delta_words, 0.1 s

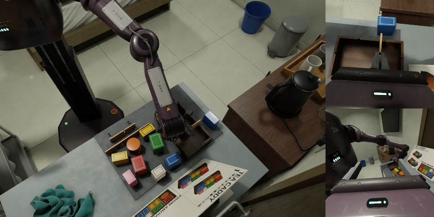R -508 538 394, 93 7 37, 36 11 -92, 110. L 141 925 419, 49 78 38, 61 1 -79, 4. Base. Camera 1015, 2 87 49, 100 -2 0

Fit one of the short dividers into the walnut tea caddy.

R right 0 tipaway 0 L down 2 tipaway 0 close 4 B500500500
